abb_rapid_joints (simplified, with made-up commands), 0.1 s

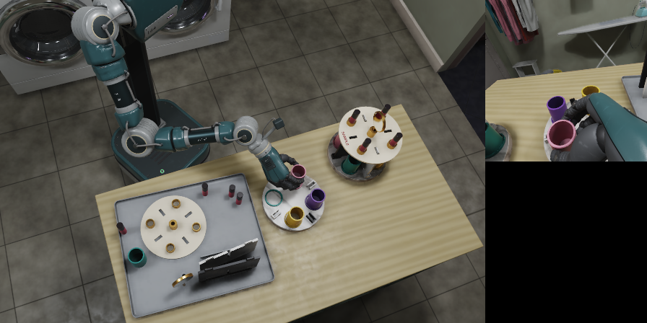R joints 36 16 -43 89 -1 -60 104, 687 10 914, 48 57 -67, 77 -64 1, 40, tips 16 18 125, 21 72 125, 4 73 126, -13 65 122, -28 68 109. Torso joints 720. Base. Camera 853 -566 2175, -23 35 -91, 75 66 7
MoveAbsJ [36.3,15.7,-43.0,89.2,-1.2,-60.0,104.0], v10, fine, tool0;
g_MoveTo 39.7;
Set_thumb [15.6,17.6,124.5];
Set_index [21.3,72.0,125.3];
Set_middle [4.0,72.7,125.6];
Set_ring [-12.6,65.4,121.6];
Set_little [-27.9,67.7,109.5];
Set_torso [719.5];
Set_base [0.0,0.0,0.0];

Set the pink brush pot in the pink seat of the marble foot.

MoveAbsJ [36.1,15.7,-43.0,88.9,-1.4,-59.6,104.0], v30, fine, tool0;
g_MoveTo 25.2;
Set_thumb [14.9,40.7,119.5];
Set_index [20.8,59.6,122.6];
Set_middle [4.4,63.3,122.7];
Set_ring [-12.7,63.1,121.1];
Set_little [-27.8,67.6,109.4];
Set_base [0.0,0.2,0.0];
